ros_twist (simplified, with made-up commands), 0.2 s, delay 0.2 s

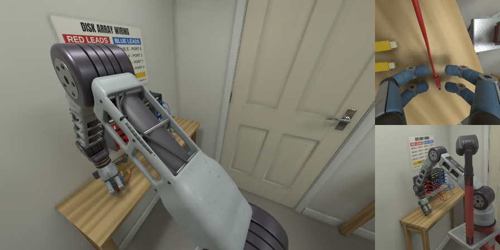R 779 125 836, -23 -11 -97, -97 10 22, 27, tips 18 -21 130, 18 21 130, -18 21 131, -18 -26 131. Base. Camera 277 132 1414, 65 -56 -51, -65 -76 0

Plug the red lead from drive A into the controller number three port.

twist: {linear: {x: 0.011, y: 0.009, z: 0.009}, angular: {x: 0.03, y: -0.36, z: 0.09}}
gripper: {position: 0.026}
thumb: {thumb_x: 0.000, thumb_y: 0.000, thumb_z: 0.000}
index: {index_x: 0.000, index_y: 0.000, index_z: 0.000}
middle: {middle_x: 0.000, middle_y: 0.000, middle_z: 0.000}
ring: {ring_x: 0.000, ring_y: 0.000, ring_z: 0.000}
cmd_vel: {linear: {x: 0.000, y: 0.000}, angular: {z: 0.00}}
